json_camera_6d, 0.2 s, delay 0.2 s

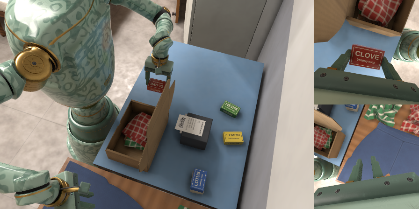R -194 276 781, 41 43 80, 25 79 -55, 24. L 1 -89 1185, -7 72 70, -95 -25 17, 78. Base. Camera 1063, 0 -56 -83
{"right": {"position": [-0.194, 0.276, 0.781], "rotation": [0.877, -0.428, -0.217, 0.251, 0.795, -0.552], "gripper": 0.024}, "left": {"position": [0.001, -0.089, 1.185], "rotation": [-0.292, 0.652, -0.700, -0.954, -0.250, 0.165], "gripper": 0.078}, "base": [0.000, 0.000, 0.000]}

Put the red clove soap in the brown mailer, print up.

{"right": {"position": [-0.194, 0.276, 0.781], "rotation": [0.877, -0.428, -0.217, 0.251, 0.795, -0.552], "gripper": 0.024}, "left": {"position": [-0.029, -0.040, 1.150], "rotation": [-0.338, 0.640, -0.690, -0.938, -0.291, 0.190], "gripper": 0.075}, "base": [0.000, 0.000, 0.000]}
